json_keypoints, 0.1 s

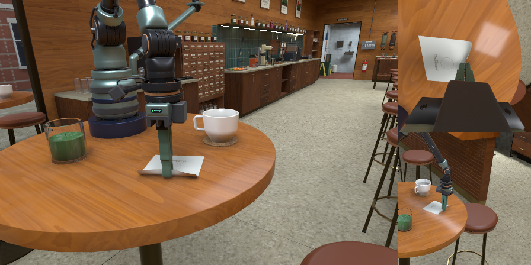R 351 -151 16, -1 0 -100, 47 -88 -1, 2. Camera 673 -477 235, -57 76 -31, 81 59 -3
{"arm": {"points": [352.3, -151.3, 136.1, 346.2, -141.3, 16.2, 356.3, -160.5, 16.1]}}

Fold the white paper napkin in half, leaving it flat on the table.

{"arm": {"points": [351.2, -149.4, 144.1, 345.5, -140.1, 24.2, 354.9, -157.8, 24.1]}}
